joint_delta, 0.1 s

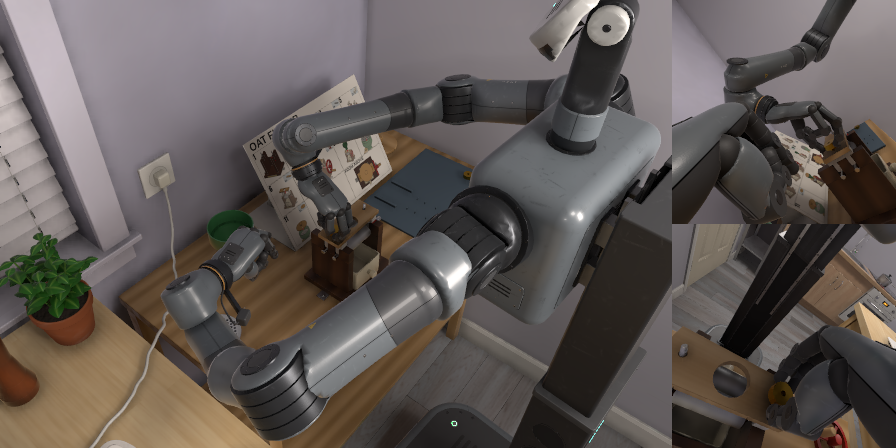R joints 69 16 -65 74 104 -101 -104, 457 65 193, 0 0 -100, -100 7 0, 22, tips 16 27 123, 25 67 124, 6 66 124, -13 41 66. L joints 11 84 -47 98 -3 57 55, 460 243 245, 16 -65 -74, -18 72 -67, 0, tips 23 -44 80, 24 -48 124, 6 -44 75, -13 -40 67. Torso joints 755. Base. Camera -179 725 1090, 50 -52 -69, -72 -69 0

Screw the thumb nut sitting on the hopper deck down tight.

R502497499495500497499499t500499500i500501500m500501500r500500500 L500499500499500500500500t500499500i500501500m500501500r500501499 B500500500
